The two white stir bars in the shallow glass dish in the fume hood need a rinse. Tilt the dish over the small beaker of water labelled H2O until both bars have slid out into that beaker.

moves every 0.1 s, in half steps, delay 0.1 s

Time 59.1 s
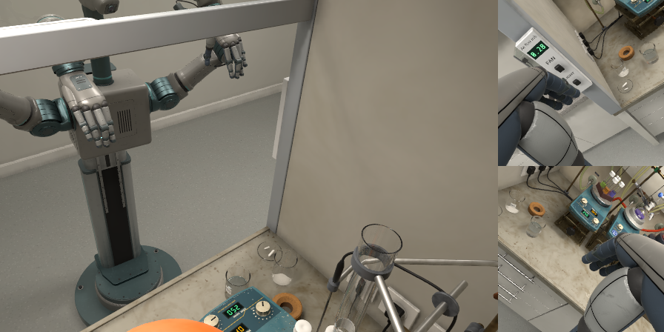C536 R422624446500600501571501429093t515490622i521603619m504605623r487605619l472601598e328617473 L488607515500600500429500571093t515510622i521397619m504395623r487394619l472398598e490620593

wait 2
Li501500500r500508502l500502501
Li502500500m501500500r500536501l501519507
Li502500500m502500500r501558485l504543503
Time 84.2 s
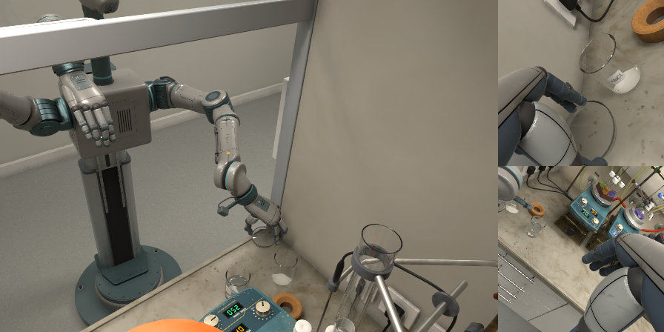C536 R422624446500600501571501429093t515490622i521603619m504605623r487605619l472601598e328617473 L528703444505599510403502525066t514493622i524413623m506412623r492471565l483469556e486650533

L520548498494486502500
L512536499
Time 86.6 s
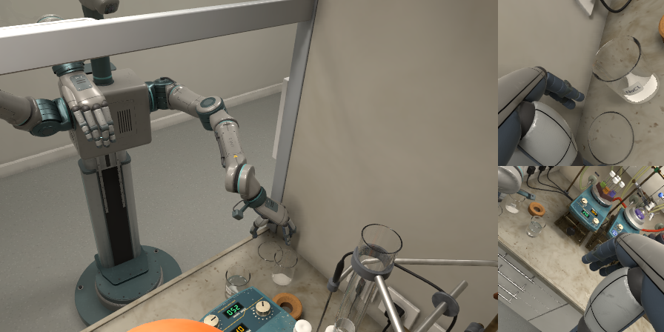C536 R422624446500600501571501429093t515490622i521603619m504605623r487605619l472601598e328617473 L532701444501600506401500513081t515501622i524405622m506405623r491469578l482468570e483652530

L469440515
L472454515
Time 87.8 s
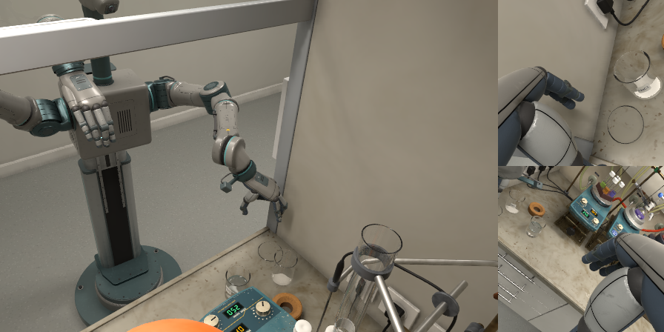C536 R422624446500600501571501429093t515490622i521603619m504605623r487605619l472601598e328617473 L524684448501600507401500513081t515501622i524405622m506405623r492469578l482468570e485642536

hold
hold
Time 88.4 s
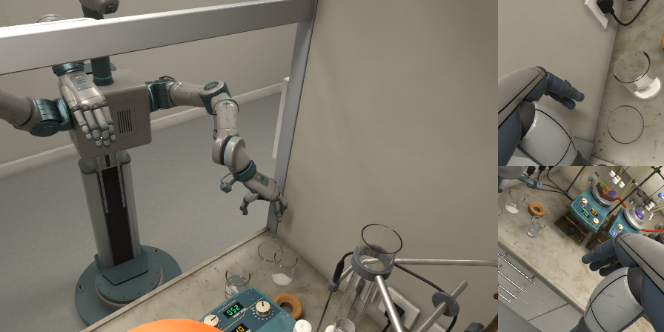C536 R422624446500600501571501429093t515490622i521603619m504605623r487605619l472601598e328617473 L524684448501600507401500513081t515501622i524405622m506405623r492469578l482468570e485642536

hold
hold
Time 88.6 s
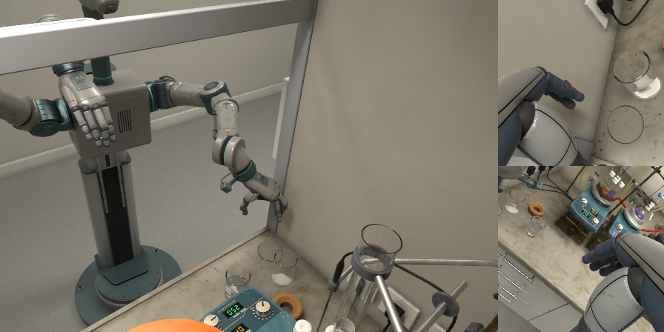C536 R422624446500600501571501429093t515490622i521603619m504605623r487605619l472601598e328617473 L524684448501600507401500513081t515501622i524405622m506405623r492469578l482468570e485642536

done
